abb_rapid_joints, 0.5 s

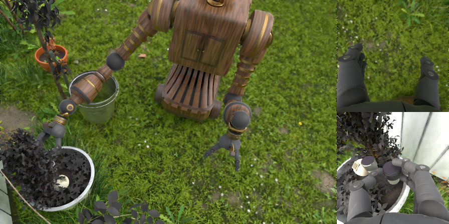R joints 22 31 55 69 -19 46, 737 -558 287, 91 -8 -40, -8 -100 2, 37, tips 0 -30 144, 23 8 142, 0 25 147, -23 21 146. L joints 11 0 118 0 -109 90, 537 238 360, 34 0 -94, 0 -100 0, 126, tips 0 76 145, 23 -74 147, 0 -74 147, -23 -74 147. Torso joints 221. Camera 1094 24 1316, -61 -8 -79, -28 95 12
T_ROB_R: MoveAbsJ [21.5,31.5,54.7,68.6,-18.9,46.2], vmax, fine, tool0;
T_ROB_R: g_MoveTo 37.3;
T_ROB_R: Set_thumb [0.0,-29.7,143.7];
T_ROB_R: Set_index [23.0,7.7,142.1];
T_ROB_R: Set_middle [0.0,25.4,147.1];
T_ROB_R: Set_ring [-23.0,21.3,146.5];
T_ROB_L: MoveAbsJ [11.5,0.4,117.5,0.5,-108.9,90.4], vmax, fine, tool0;
T_ROB_L: g_MoveTo 126.1;
T_ROB_L: Set_thumb [0.0,75.8,144.9];
T_ROB_L: Set_index [23.0,-74.1,146.5];
T_ROB_L: Set_middle [0.0,-74.1,146.5];
T_ROB_L: Set_ring [-23.0,-74.1,146.5];
Set_torso [221.1];

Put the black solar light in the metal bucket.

T_ROB_R: MoveAbsJ [23.9,32.0,52.2,67.0,-22.9,49.4], vmax, fine, tool0;
T_ROB_R: g_MoveTo 22.7;
T_ROB_R: Set_thumb [0.0,-7.1,136.7];
T_ROB_R: Set_index [23.0,7.4,141.9];
T_ROB_R: Set_middle [0.0,3.2,139.9];
T_ROB_R: Set_ring [-23.0,5.4,141.3];
T_ROB_L: MoveAbsJ [11.5,0.2,117.5,0.2,-108.9,90.2], vmax, fine, tool0;
